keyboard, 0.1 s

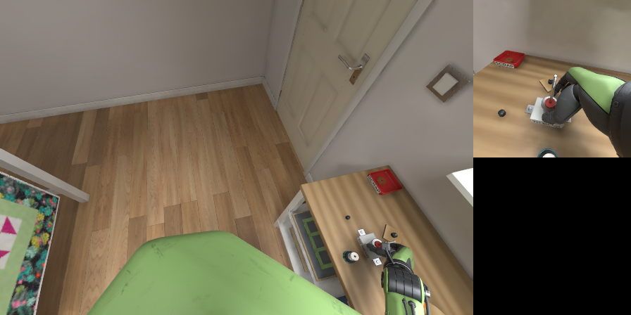R 496 731 80, -5 90 43, 99 0 10, 28, tips 15 17 125, 15 76 126, 7 44 65, -10 41 58. Base. Camera 789, 0 86 51, 100 0 0

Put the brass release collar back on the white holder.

> middle 0 0 3 ring 0 -1 3
